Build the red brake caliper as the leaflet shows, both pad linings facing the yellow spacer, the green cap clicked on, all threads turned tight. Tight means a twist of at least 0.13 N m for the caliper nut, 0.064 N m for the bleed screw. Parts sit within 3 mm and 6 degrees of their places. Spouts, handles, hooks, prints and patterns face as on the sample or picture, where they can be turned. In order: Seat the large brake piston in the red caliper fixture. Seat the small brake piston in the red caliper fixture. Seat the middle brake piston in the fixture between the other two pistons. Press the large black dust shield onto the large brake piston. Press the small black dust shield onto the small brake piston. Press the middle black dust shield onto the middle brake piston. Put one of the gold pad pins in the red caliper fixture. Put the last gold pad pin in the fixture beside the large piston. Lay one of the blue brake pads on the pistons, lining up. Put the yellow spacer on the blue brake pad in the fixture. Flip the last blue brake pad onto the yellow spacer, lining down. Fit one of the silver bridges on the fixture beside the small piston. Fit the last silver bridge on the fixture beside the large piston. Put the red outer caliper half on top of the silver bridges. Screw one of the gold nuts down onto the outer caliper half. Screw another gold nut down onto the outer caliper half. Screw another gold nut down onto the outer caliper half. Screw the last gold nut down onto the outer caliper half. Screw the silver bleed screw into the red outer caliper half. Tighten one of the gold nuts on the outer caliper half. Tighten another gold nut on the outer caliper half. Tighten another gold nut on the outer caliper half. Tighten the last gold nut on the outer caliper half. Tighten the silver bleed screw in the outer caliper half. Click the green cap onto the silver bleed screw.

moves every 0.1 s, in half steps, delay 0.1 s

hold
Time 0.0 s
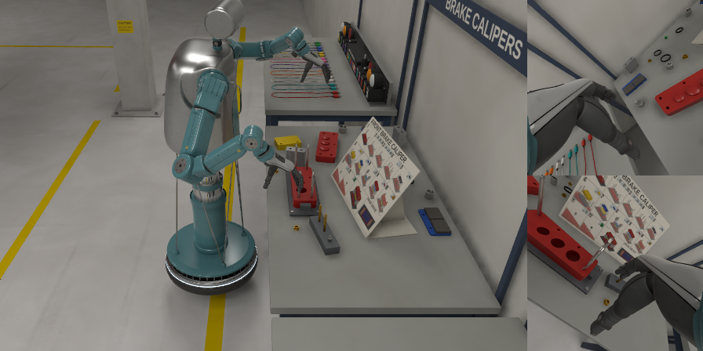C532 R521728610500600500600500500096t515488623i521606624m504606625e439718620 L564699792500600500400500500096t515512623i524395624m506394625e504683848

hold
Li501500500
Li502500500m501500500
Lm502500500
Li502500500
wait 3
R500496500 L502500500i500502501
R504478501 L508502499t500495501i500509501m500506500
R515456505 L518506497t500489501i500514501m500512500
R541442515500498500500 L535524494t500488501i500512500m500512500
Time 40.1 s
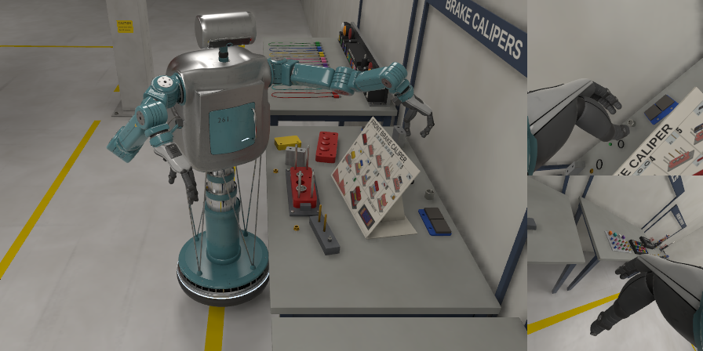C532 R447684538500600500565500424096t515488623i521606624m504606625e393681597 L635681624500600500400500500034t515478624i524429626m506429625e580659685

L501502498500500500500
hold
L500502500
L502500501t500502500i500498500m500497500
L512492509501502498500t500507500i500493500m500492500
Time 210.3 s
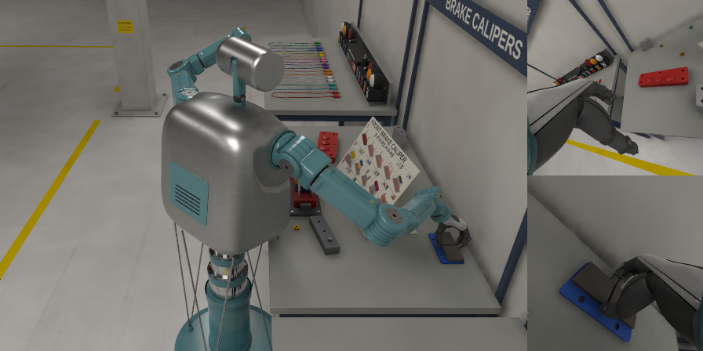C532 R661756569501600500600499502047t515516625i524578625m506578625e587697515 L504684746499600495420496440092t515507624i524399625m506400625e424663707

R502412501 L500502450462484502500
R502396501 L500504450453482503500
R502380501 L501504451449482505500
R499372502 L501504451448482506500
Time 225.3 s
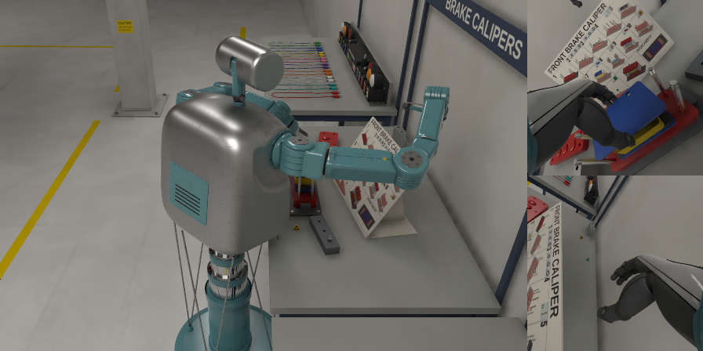C532 R644684615500600500556500583059t515510625i524584625m506584625e602664535 L544728653500600500400500499071t516496625i523410625m506410625e465681703

Le503488502
hold
hold
L501502498500500507500
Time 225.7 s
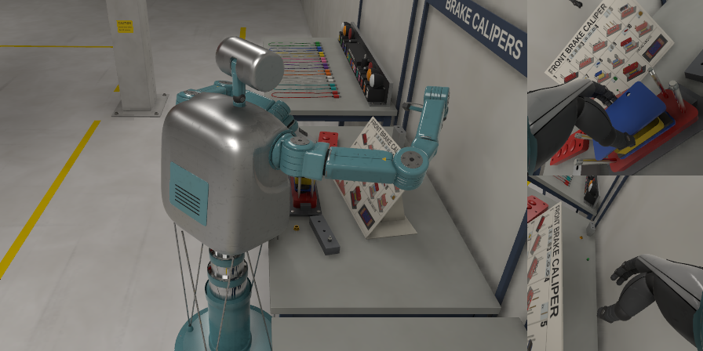C532 R644684615500600500556500583059t515510625i524584625m506584625e602664535 L544728653500600500400500499071t516496625i523410625m506410625e465680703

L503506500499498514500
L504508498501498513500
L501508498500500507500
L500508497
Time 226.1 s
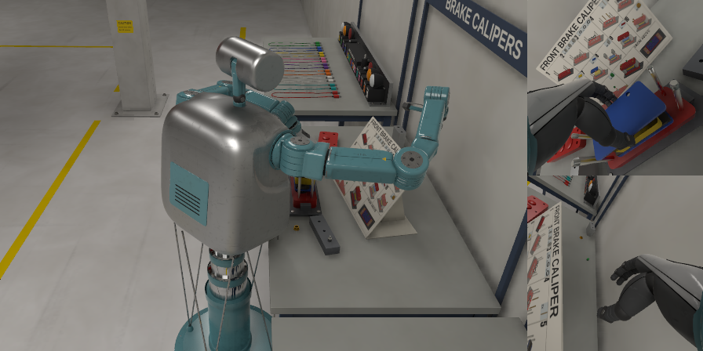C532 R644684615500600500556500583059t515510625i524584625m506584625e602664535 L544730653493600500400493498071t516496625i523410625m506410625e469680702

L498506499
L500502500
hold
hold
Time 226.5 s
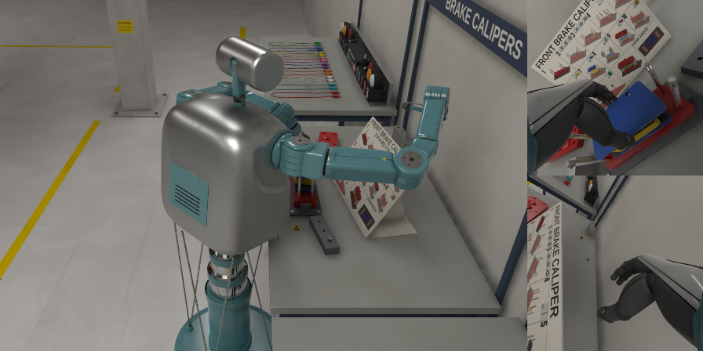C532 R644684615500600500556500583059t515510625i524584625m506584625e602664535 L544732653492600499400492499071t516496625i523410625m506410625e468681702

hold
L502500501500502500500
L502506501t500466495i500519499
L502508501502502501500
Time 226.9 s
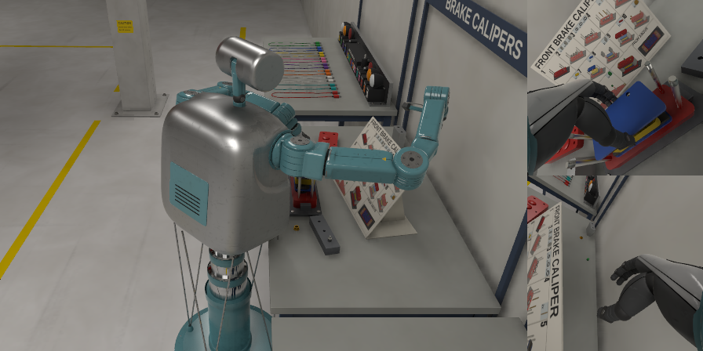C532 R644684615500600500556500583059t515510625i524584625m506584625e602664535 L544733653492600500400492500071t515496625i524410625m506410625e468681702

L500506500
L500502500
hold
hold
hold
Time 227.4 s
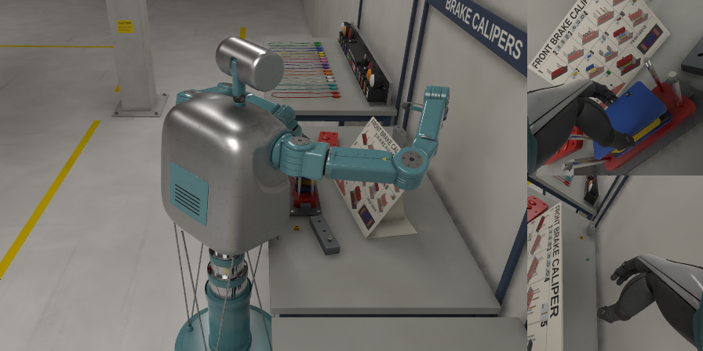C532 R644684615500600500556500583059t515510625i524584625m506584625e602664535 L545734653492600500400492500071t514497624i525411625m507411625e468682702

hold
L498502499
Lt503465496i498518500
hold
L500502500499500502500
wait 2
L497500500t502482500i499509500m500509499
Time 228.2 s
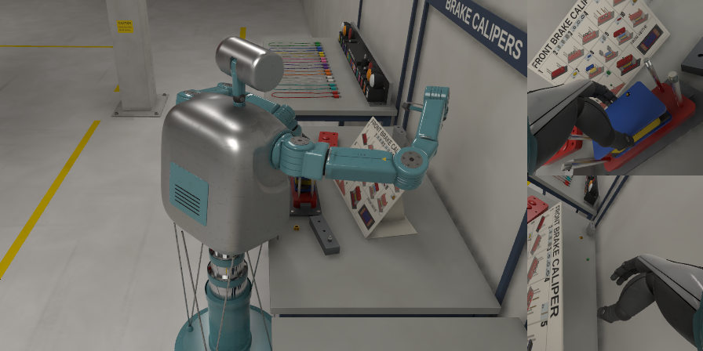C532 R644684615500600500556500583059t515510625i524584625m506584625e602664535 L545734653492600500400492500071t514497624i524411626m506411625e468682702

Lt500499500i500501500m500501500
Lt500501500i500499500m500499500
L500496500t500501500i500498500m500498500
L499480502t500501500i500498500m500498500
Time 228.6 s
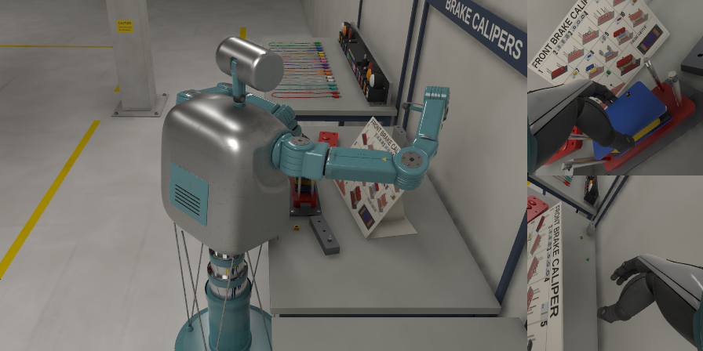C532 R644684615500600500556500583059t515510625i524584625m506584625e602664535 L544734653492600500400492500075t514499624i524409625m507409625e468682702

L500458507t500502500i500498500m500498500
L498436526500504500500t500508500i500492500m500492500
L496424546500506497500t501512499i500487499m500487500
L495426568500508497500
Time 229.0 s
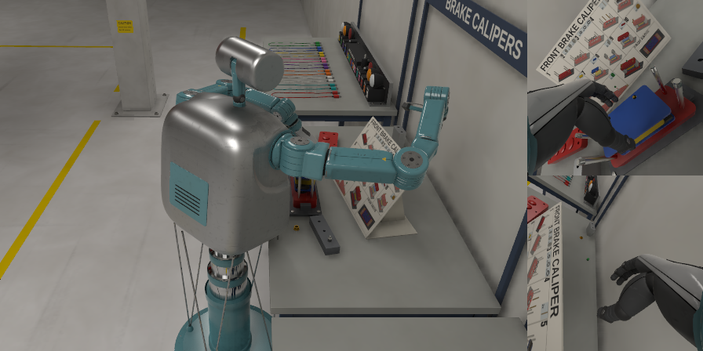C532 R644684615500600500556500583059t515510625i524584625m506584625e602664535 L544726656492600500400492501081t514502624i524406626m507406625e467677703

L494438582500512497500
L492456596500512497500
L491476603501512496500e443484513
L489494606499512494500
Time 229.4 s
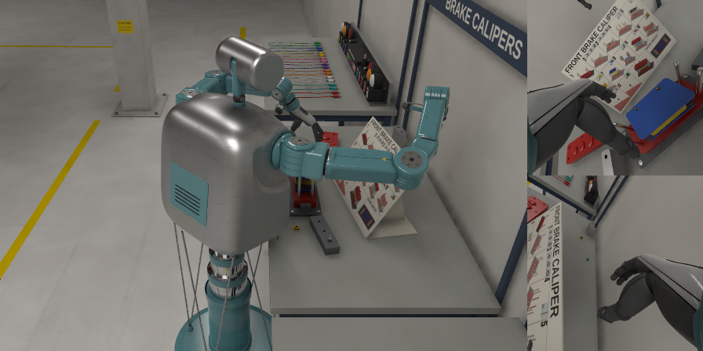C532 R644684615500600500556500583059t515510625i524584625m506584625e602664535 L543713672494600500401494508096t515511623i524395624m507395625e457670707

L490510604501512496500
L491532600500512497500
L492550591500512497500
L492566578501510496500
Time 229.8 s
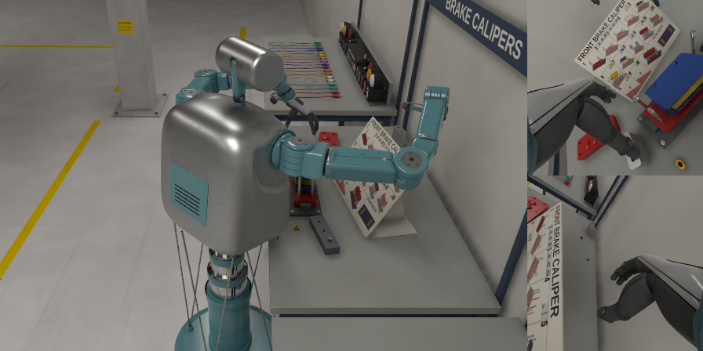C532 R644684615500600500556500583059t515510625i524584625m506584625e602664535 L541714694498600500402498517096t515512623i524395624m507395625e448672708

L493574564502508497500
L496568542501506498500
L499554522
R500500500 L500530507
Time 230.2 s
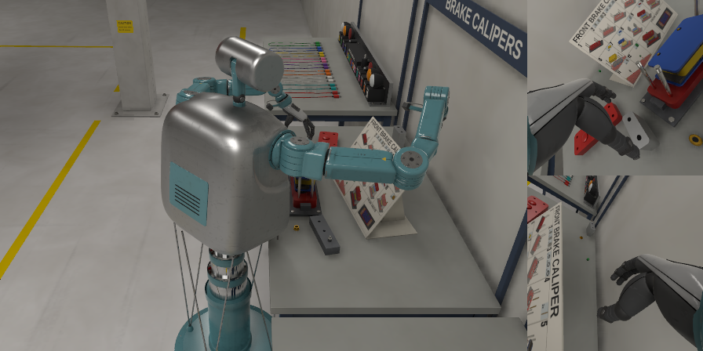C532 R644684615500600500556500583059t515510625i524584625m506584625e602664535 L540730708500600499403500523096t515512623i524395624m507395625e446680707

hold
L500502500
hold
hold
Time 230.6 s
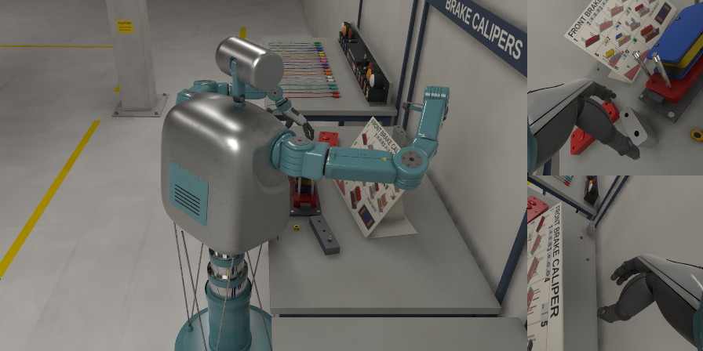C532 R644684615500600500556500583059t515510625i524584625m506584625e602664535 L539733709500600500403500523096t515512623i524395624m507395625e446681707

hold
L500518500
L500538500e500510497
L500550500
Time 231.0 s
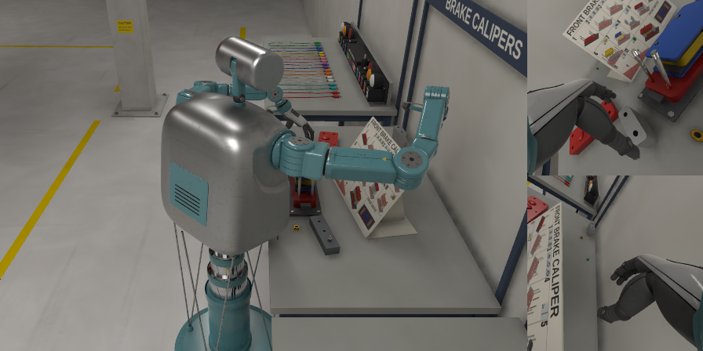C532 R644684615500600500556500583059t515510625i524584625m506584625e602664535 L539735708499600500403500523096t515512623i524395624m507395625e446681707

L500546500501500498500
L500542500
L500538500
L500524500
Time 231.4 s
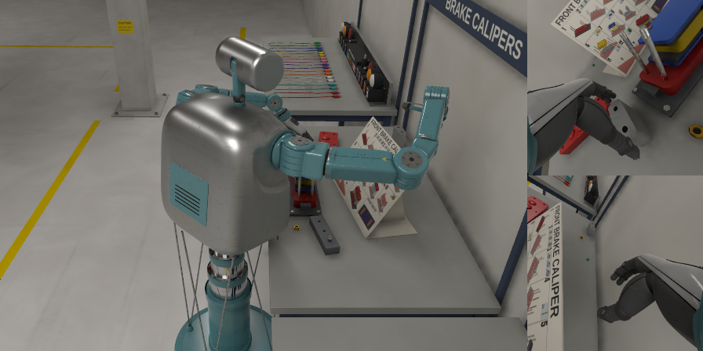C532 R644684615500600500556500583059t515510625i524584625m506584625e602664535 L539746709500600500403500523096t515512623i524395624m507395625e447686706

hold
hold
L500500500t500493501i499505501m500503500
L500502500t500491501i499507501m500505500
Lt500492501i500507501m500505500
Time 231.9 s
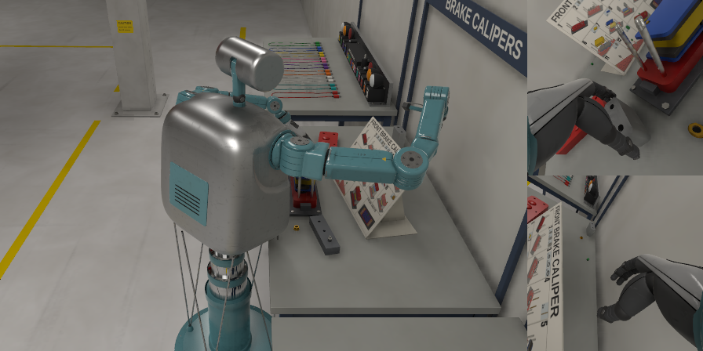C532 R644684615500600500556500583059t515510625i524584625m506584625e602664535 L539747709500600500403500523096t515510623i524396625m507395625e447686705

Lt500494500i500505500m500505500
Lt500495500i500504500m500505500
Lt499500500i500504500m500505500
Lt500501500i500504500m500505500
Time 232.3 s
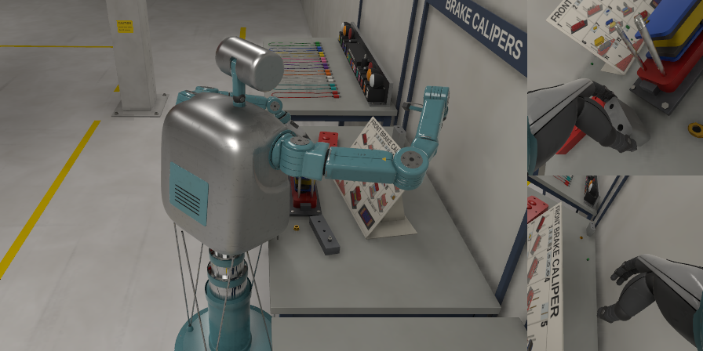C532 R644684615500600500556500583059t515510625i524584625m506584625e602664535 L539747709500600500403500523083t515501624i524404626m507402625e447687705

Li500499500m500505500
Lm500505500
Lt500497500i500501500m500501500
Lt500486501i500507500m500505500
Lt501475501i499513501m500511500
Lt501468499i499515501m500516499
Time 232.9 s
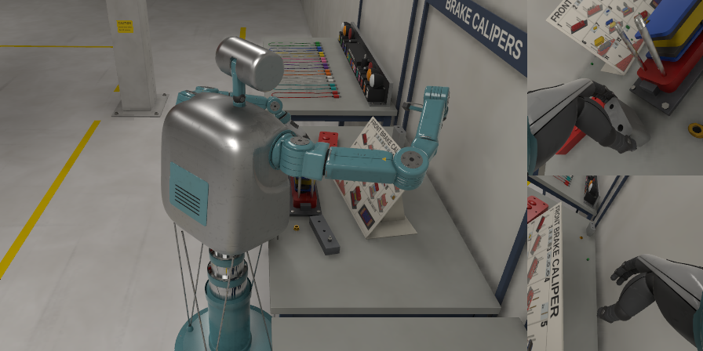C532 R644684615500600500556500583059t515510625i524584625m506584625e602664535 L539747709500600500403500523079t515500624i524406625m507406625e447687705

Li499515501
Lt501469498i499516500m499517498
L500496500
L500488500
L497474498
L494460495
L482452487
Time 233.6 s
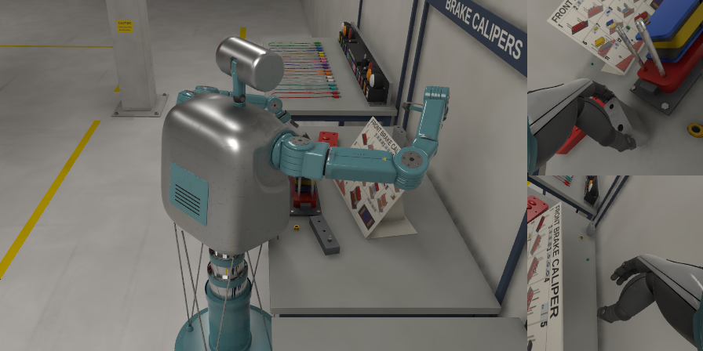C532 R644684615500600500556500583059t515510625i524584625m506584625e602664535 L539744708500600500403500523078t515500624i523407625m506407625e446685706

L465444479
L447438468
L432434460e428462504
L426438455499504502500e426462500
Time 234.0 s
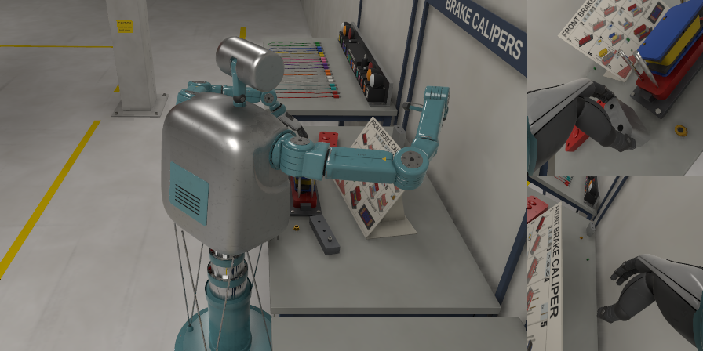C532 R644684615500600500556500583059t515510625i524584625m506584625e602664535 L530733703500600501403500523078t515500624i523407625m506407625e434679707

L429444458499508502500e434468496
L436446455499522502500e448472494
L442444450499540502500
L448444442499552502500
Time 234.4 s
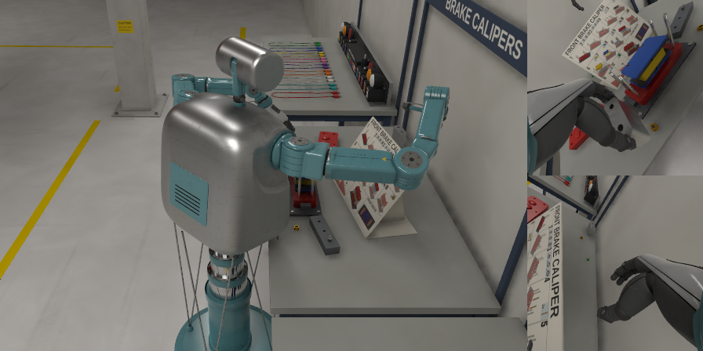C532 R644684615500600500556500583059t515510625i524584625m506584625e602664535 L516722694500600501406500534078t515500624i523407625m506407625e422673706

L456444435500558500500
L465442429500560500500
L476442425497560500500
L482444420499560502500
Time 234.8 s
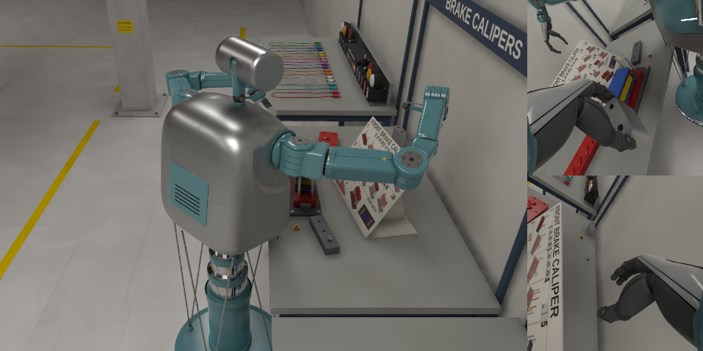C532 R644684615500600500556500583059t515510625i524584625m506584625e602664535 L508712682500600501423499564078t515500624i523407625m506407625e421671706

L485446419499560502500
L487448423499556502500e556484512
L491452431499548502500e554482510
L493460442499534502500e544486508
